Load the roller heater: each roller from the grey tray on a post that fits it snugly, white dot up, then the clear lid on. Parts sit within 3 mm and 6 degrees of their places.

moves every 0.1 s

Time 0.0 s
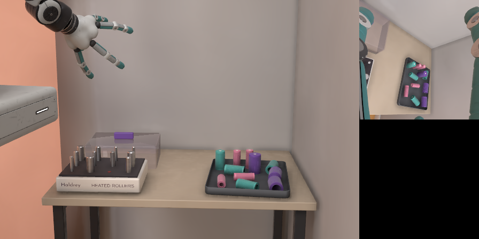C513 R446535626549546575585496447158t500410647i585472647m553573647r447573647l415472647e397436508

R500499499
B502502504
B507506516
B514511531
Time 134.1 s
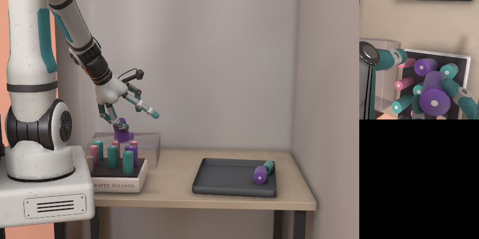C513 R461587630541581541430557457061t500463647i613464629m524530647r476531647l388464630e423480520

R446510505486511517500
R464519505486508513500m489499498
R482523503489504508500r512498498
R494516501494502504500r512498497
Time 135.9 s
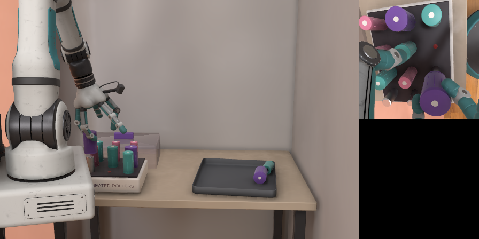C513 R440599632524596512413527458061t500462647i613464629m524531647r477531647l388464630e424481539

R499517500498500502500r516498496
R500516499
R500518498
R500518499m483496496
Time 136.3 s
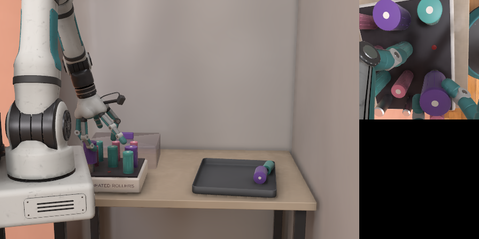C513 R440607632523597511413525458061t500463647i613464629m524531647r477530647l388464630e424482545

R500517499r516498496
R500514499r517498496
R500510499
R500506499m482496495
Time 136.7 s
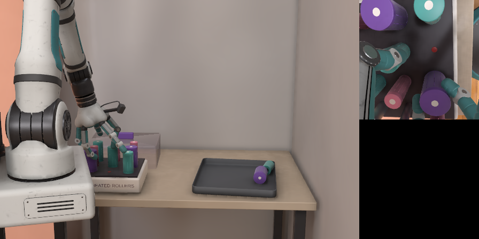C513 R440613632523597511413525458060t500462647i613464629m523531647r477530647l388464630e424484549

hold
Rr518498496
hold
Rr518498495
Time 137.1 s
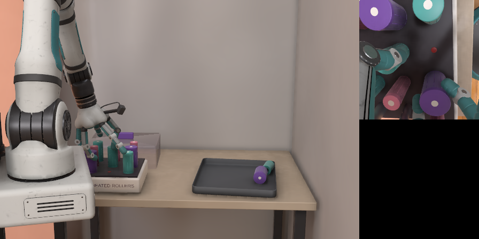C513 R440614632523597511413525458060t500462647i613464629m523531647r477531647l388464630e424484549

hold
Rm481496495r519498495
Rr519498495
Rm481496494
hold
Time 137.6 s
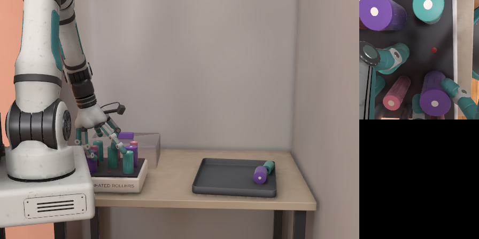C513 R440614632523597511413525458060t500463647i613464629m523530647r477531647l388464630e424484549

hold
Rt500496500m483500495r517501495
Rt500493500m485504496r515504496
Rt500490500m488508496r513508496
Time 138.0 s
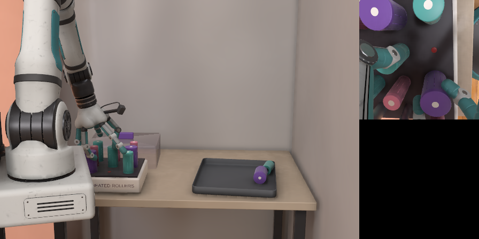C513 R440614632523597511413525458066t500458647i613464629m523532646r476533646l388464630e424484549

Rt500491500m490510497r511510497
R499499498m491510497r510510497
Rm492509498r509510498
Rm493509499r508510498
Rm494509500r507510499
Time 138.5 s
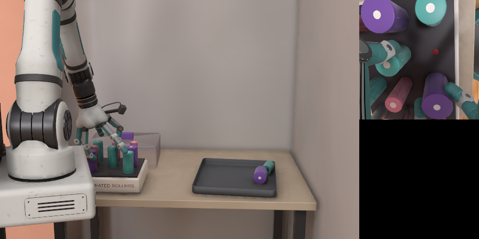C513 R441614632523597512413526458077t500450647i613464629m524538645r475538645l388464630e424484550

Rm495509500
Rm496509501r506510500
Rm497510501r505510500
Rm498509501r504510501
Rm498508500
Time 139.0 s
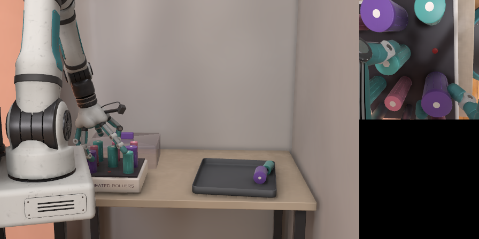C513 R440613632523597511413525458085t500450647i613464629m526544646r475544646l388464630e424484549

Rm497506500r504507500
Rr505505500
Rm497502500r503502500
Rm498500500r502500500
Rm498499500r501497500
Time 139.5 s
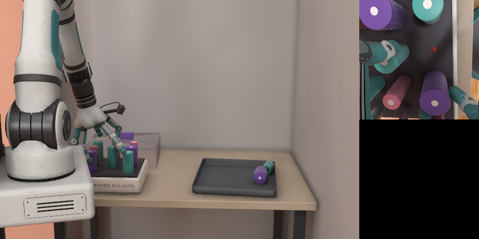C513 R440613632522597511413525458090t500450647i613464629m525548647r476549646l388464630e424484549

Rm499498500r501496500
Rm499497500r501495500
Rm500496500r500495500
Rm500496500r500495500
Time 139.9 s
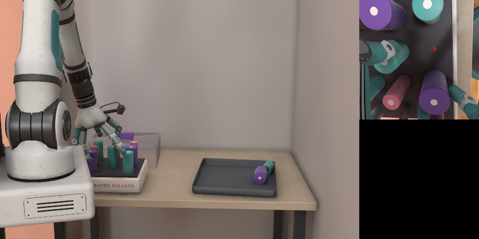C513 R440613632522597511413525458087t500450647i613464629m525546647r475546647l388464630e424484549

Rm501495500r500495500
Rm502495500r499495500
Rm503496500r498495500
Rm503498500r498495499
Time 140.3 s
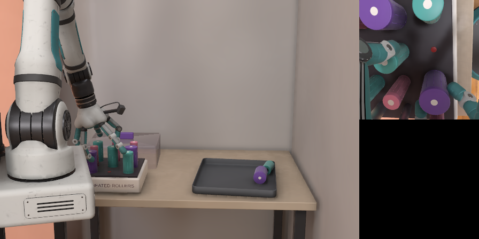C513 R440613632522597511413525458083t500450647i613464629m528540647r473541647l388464630e424484549

Rm502500500r498498500
R500498499r498501500
R500489499r499502500
R501477499
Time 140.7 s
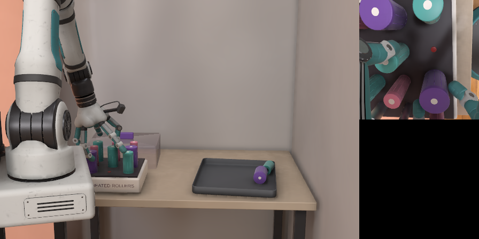C513 R440612632522597511413525458083t500450647i613464629m529540647r471540647l388464630e424484548

R505475499502505501500
R510480500504513502500t500499500m500501500r499501500
R518488501506524504500t500498500m501502500r499502500
R525494502507532507500
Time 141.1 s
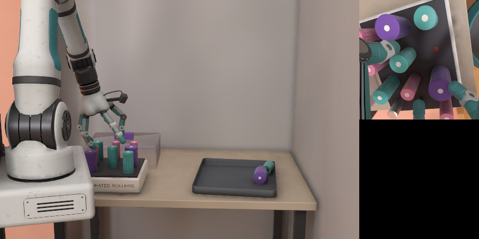C513 R444603632522597512405524478085t500450647i613464629m530541647r470541646l388464630e425482542

R529498503507536508500
R529499502507538507500
R529500502506538507500
R529500502506538507500
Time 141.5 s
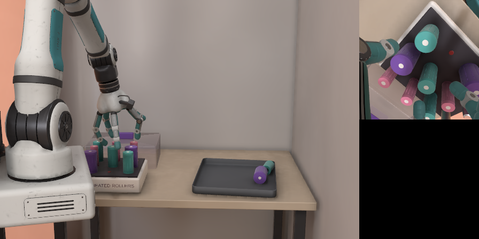C513 R457603633517598512407512535087t500449647i613464629m530542647r470542646l388464630e428483545

R529501502506538507500
R529501502507538507500
R530502502507537507500
R530501503506537507500
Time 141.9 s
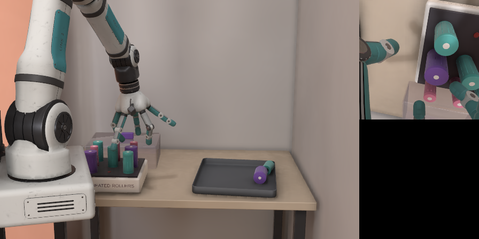C513 R468604635513598512436499577087t500449647i613464629m530542647r470542646l388464630e433484548

R530502502506538507500
R530502502506538507500
R530502502506538508500
R530502502506537508500
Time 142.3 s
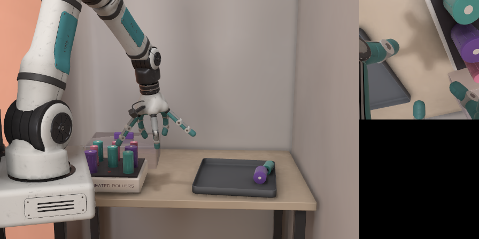C513 R483605636509598515496485599087t500448647i613464629m530542647r470542646l388464630e439486552

R530502502506537507500
R530502502505538508500
R530503502505538509500
R530503503506537508500
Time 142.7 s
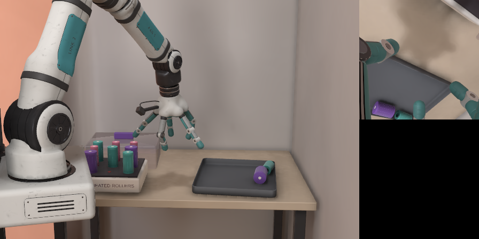C513 R496607637506598519553481583087t500448647i613464629m530542647r470542646l388464630e445489555

R530502502506537508500
R530503502506537509500
R531503502506538509500
R531503502506538509500
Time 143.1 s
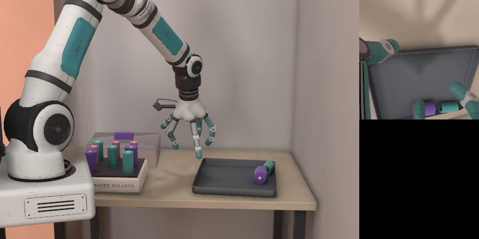C513 R510608639505597524591486538087t500448647i613464629m530542647r470542646l388464630e452492557

R531503502506537510500
R531504502506536511500
R531504502507537511500
R532504501507537511500
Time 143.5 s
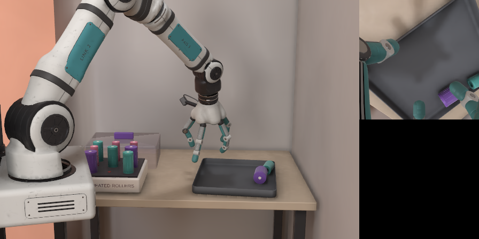C513 R524611641504595531598501482087t500448647i613464629m530542647r470542646l388464630e460497560

R532504501507536511500
R532505502507536511500
R532505503507536512500
R532505503507536513500
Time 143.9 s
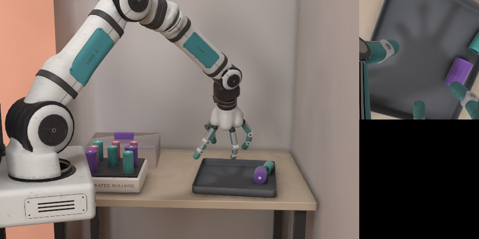C513 R539613642506593537572522434087t500448647i613464629m530542647r470542646l388464630e469503561

R532506502508536513500
R532506502508536513500
R533507502508535514500
R533508502509535515500
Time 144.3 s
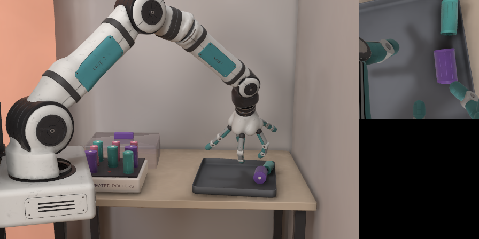C513 R554616644509589544522541411087t500448647i613464629m530542647r470542646l388464630e477510562

R529510502508531513500
R524511501507525511500
R514507501505515507500
R504502499502506502500
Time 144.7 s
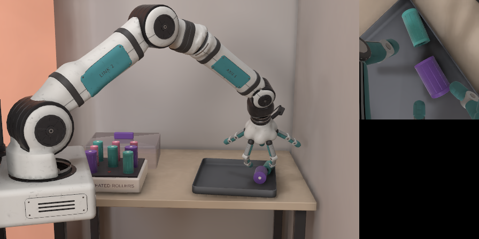C513 R564621645511587549481550416087t500448647i613464629m530542647r470542646l388464630e483517563

hold
hold
hold
R500499499
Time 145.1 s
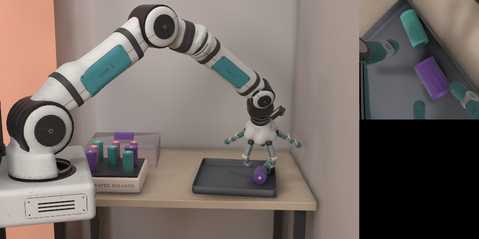C513 R564621645512586549480550416087t500448647i613464629m530542647r470542646l388464630e483517563

R500502499
R499510498
R499517498
R499519498
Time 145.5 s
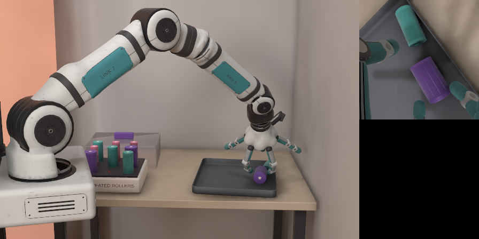C513 R564627644512586549480550416087t500448647i613464629m530542647r470542646l388464630e484519564

R499517499t500501500m499499500r500499500l499500499
R499512499t500502500i497501503m499498500r501498500l501500501
R499507499500500500500t500501500i500499500m500499500r500499500l499500499
Rm500499500
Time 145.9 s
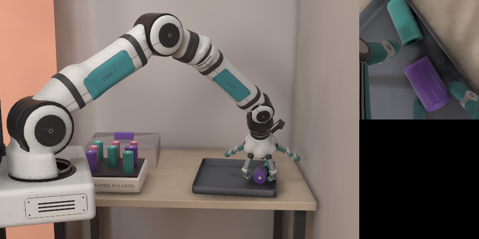C513 R564632644512586549480550416085t500450647i612463630m530541647r470541647l389464631e486522565

Ri501499499
Rt500501500m499499500r501499500
Rt500505500m497496500r503497500
Rr503496500
Rt500505500m497496500r503496500
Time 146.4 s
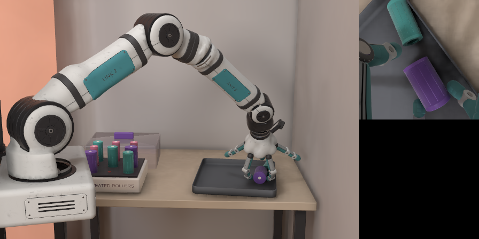C513 R564632644512586549480550416077t500454647i613463629m528538647r472538647l389464631e486522565

Rt500501500m499499500r501499500
Rt500503500i497501503m498498500r501498500l500500499
Ri496502504m498498499l501500501
Rl501500501
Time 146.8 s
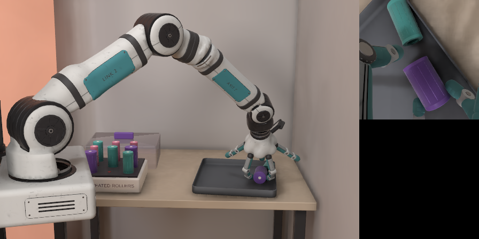C513 R564632644512586549480550416073t500457647i610464632m526536647r473536647l391465633e486522565

Rt500499500i502500498m499499500r502499500l496499496
Rt500499500r502499500l496499496
Rr502498500
Rm498499500r502498500l496498496
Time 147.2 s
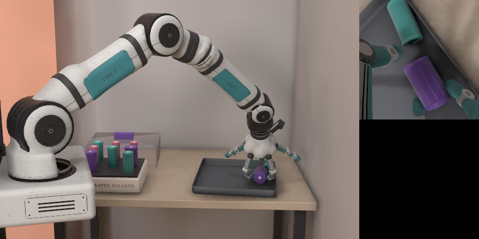C513 R564632644512586549480550416072t500456647i613464629m527536647r474535647l390465632e486522565

hold
Rr502499500
R499499498l499500499
Rr503499499
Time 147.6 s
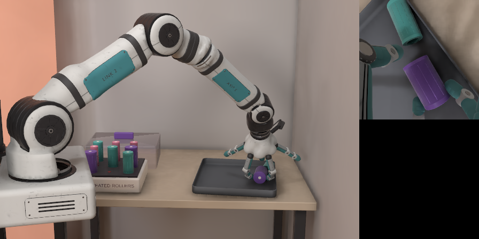C513 R564632644512587549480550416072t500456647i613464629m526535647r474535647l388463630e486522565

Rm498499500
R499498499l498499498
Rm497499500
R499497499m497499499r503500500l498499498
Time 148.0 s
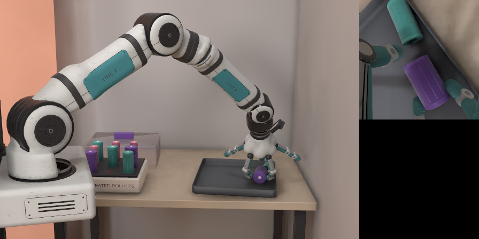C513 R564632644512586549480550416071t500456647i613464629m526535647r474534646l387463629e486522565

R499494499
R499490499m497500499
R499486499r503500499
R500485499
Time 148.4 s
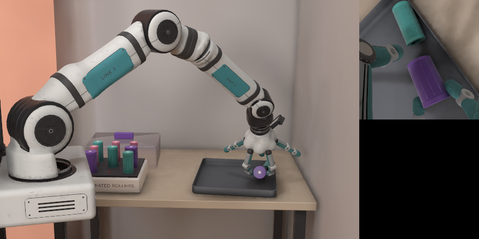C513 R564627644512586549480550416071t500456647i613464629m526535647r474535647l387463629e485520564

R500485499500501500500m496500499
R499488500497500501500
R499494502490500503500
R500499504485500504500m497499500
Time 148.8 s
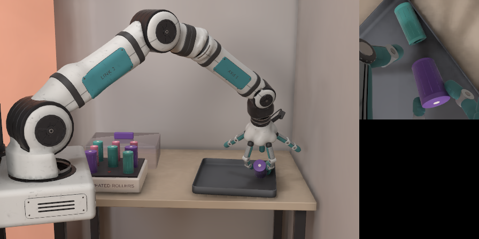C513 R564624645510590543479544413072t500456647i613464629m526535646r474536646l387463629e484520565

R501501504483500504500
R501501503486500503500r504499500
R501500506497500500500
R502499508506500498500m496499500
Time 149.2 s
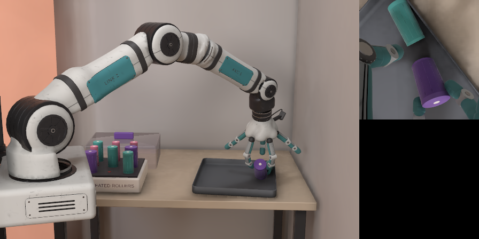C513 R565625647506596527478528407072t500456647i613464629m526535647r474536647l387463629e486528571

R502497508509500497500
R502496509510500497500
R501496509510500498500m496499499
R501497507509500498500r504498499
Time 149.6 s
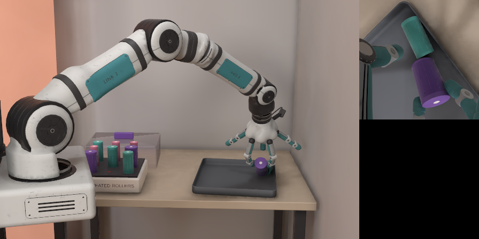C513 R566624652510590542479543412071t500456647i613464629m526535647r474536647l387463629e485526569

R501498503
R500498500
hold
hold
hold
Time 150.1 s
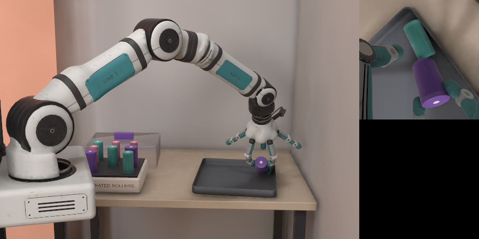C513 R566624653511589544479545413071t500456647i613464629m526535647r474535647l387463629e485525569

R496500492494500502500t500499500m497500499r504499499
R494501485487500503500m497501499r503500499
R495502483484500504500
R496502484483500504500m497501499
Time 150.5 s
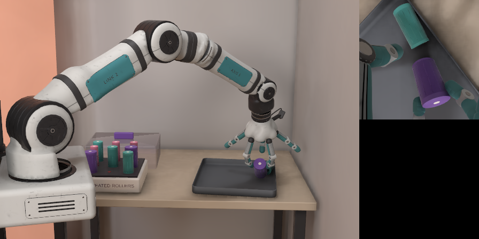C513 R565625649508594533478533408072t500455647i613464629m526536646r474535646l387463629e485527571

R498502494484500503500r503500500
R501501504485500503500r503500500
R502502508486500503500
R501502506488500503500m498499500
